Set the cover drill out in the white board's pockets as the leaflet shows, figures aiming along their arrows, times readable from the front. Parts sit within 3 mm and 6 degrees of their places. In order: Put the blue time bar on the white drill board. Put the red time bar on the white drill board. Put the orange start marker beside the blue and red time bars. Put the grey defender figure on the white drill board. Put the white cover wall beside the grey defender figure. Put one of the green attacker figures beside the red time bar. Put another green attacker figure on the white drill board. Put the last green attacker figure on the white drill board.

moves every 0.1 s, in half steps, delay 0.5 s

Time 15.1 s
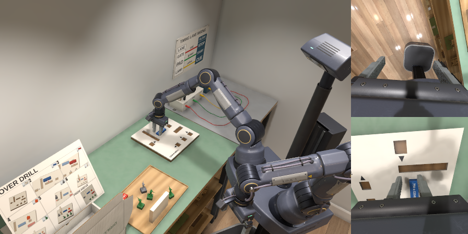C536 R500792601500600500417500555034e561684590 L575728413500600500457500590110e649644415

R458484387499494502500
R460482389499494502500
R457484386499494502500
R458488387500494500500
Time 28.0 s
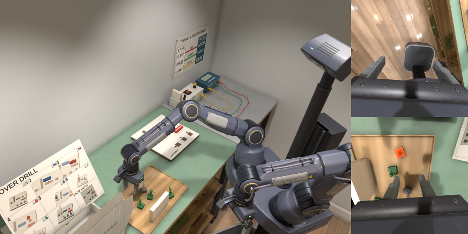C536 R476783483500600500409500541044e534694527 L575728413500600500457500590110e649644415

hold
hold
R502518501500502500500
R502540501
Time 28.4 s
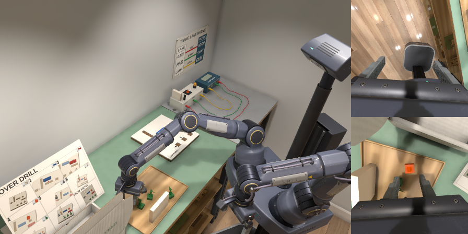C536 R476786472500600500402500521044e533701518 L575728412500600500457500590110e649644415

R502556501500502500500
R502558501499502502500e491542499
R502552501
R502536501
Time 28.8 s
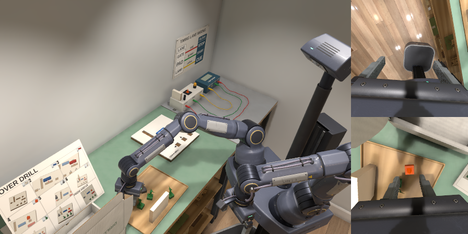C536 R476787471500600500402500520044e533701518 L575728413500600500457500590110e649644415

R502518501
hold
hold
hold
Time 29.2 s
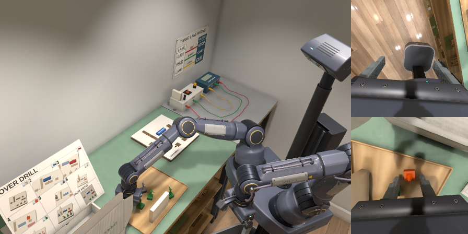C536 R476797471500600500402500521044e532707517 L575728412500600500457500590110e649644415

R503498499500500500460
R503498499500500500460
R502498501500500500460
hold
hold
R503498499500500500468
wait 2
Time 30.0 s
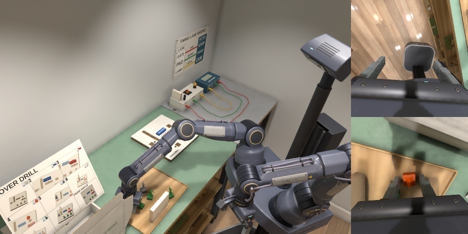C536 R476802471500600500402500521044e531711517 L575728412500600500457500590110e649644415

R501484506
R499458509500502500500
R494432527500504500500
R489418557498506499500
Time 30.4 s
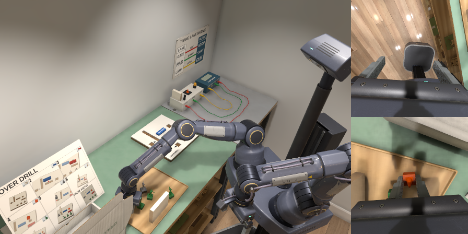C536 R476802471500600500402500521027e531711517 L575728413500600500457500590110e649644415

R486428591497508501500
R487448616497510501500
R496472628498512499500
R506486630498510499500
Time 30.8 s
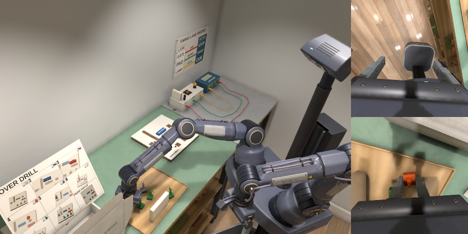C536 R476800472500600500402500521027e532708518 L575728412500600500457500590110e649644415

R518492631500510500500
R528494627500508500500e526466588
R536498628500508500500
R540502626500506500500
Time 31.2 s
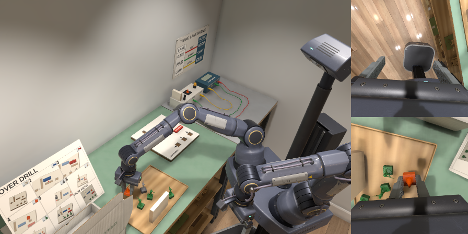C536 R473785489499600499404500527027e533696531 L575728413500600500457500591110e649644415

R544504624500506500500
R545504622501506498500
R546504620503508499500
R547506619503508499500
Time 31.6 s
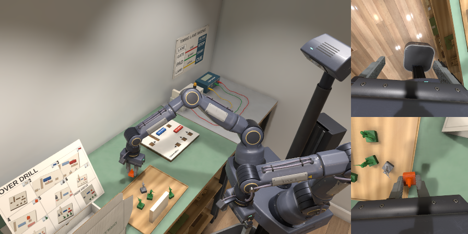C536 R475783512499600498406500533027e537688550 L575728413500600500457500590110e649644415

R546508620503508499500
R543508621501508498500
R542508620501508498500
R543508618503508499500
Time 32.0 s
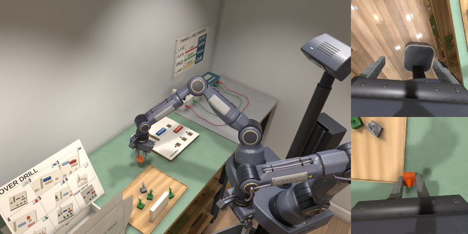C536 R484784542499600498408500538027e546681566 L575728413500600500457500590110e649644415

R545506619503510499500
R546502617503510499500
R546500620503508499500e539508547
R548498617500508500500
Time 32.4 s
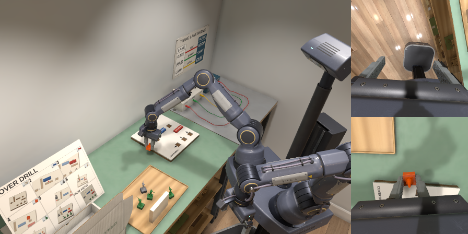C536 R492785564499600499410500543027e554678576 L575728413500600500457500590110e649644415

R551498616500508500500
R551498616499508502500
R549500608499508502500
R543506592500508500500
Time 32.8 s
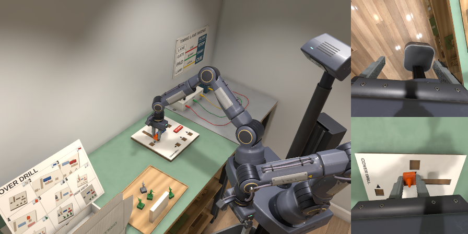C536 R501787589500600500413500549027e561678585 L575728413500600500457500590110e649644415

R534514572
R525522547500502500500
R515520524
R506510509502502501500
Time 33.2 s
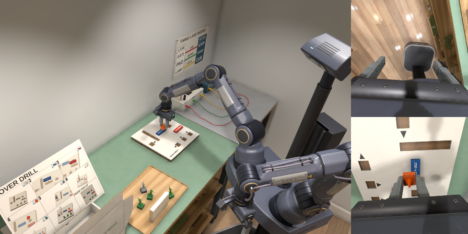C536 R512787616500600500416500554027e569680594 L575728413500600500457500590110e649644415

hold
hold
hold
hold
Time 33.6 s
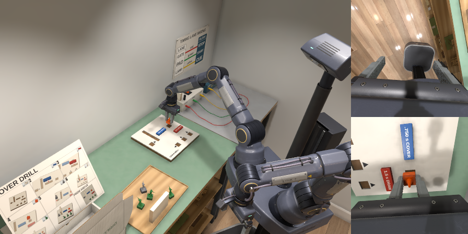C536 R519791632500600500418501557027e573685600 L575728413500600500457500590110e649644415

hold
R501498498
hold
hold
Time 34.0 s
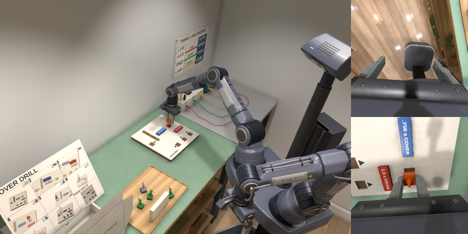C536 R519792633500600500419500558027e573686601 L575728413500600500457500590110e649644415

hold
R501508498499498502500
R501518498
R501522498
R501520498
R501516498
R503512499
R503508499
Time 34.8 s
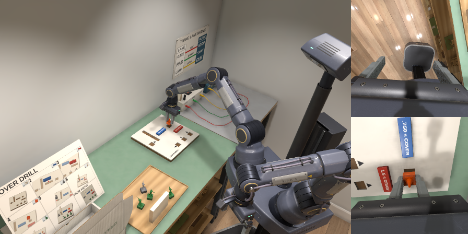C536 R519793633500600500418500558027e573687601 L575728413500600500457500590110e649644415

R503508499
hold
hold
R503498499500500500517
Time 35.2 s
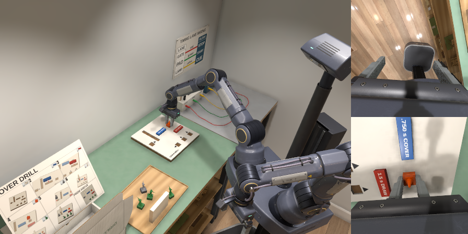C536 R519798633500600500418500557027e572690602 L575728413500600500457500590110e649644415

hold
hold
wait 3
R501494498
R497476491500498500500
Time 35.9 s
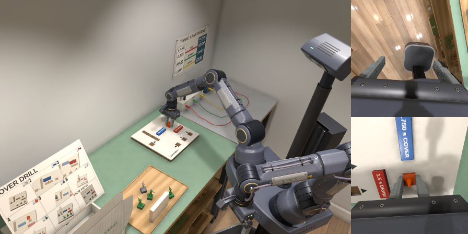C536 R519799633500600500418500557027e572691602 L575728413500600500457500590110e649644415

R490458479500494500500
R473456449500488500500
R461470420501482498500
R451486399503476499500
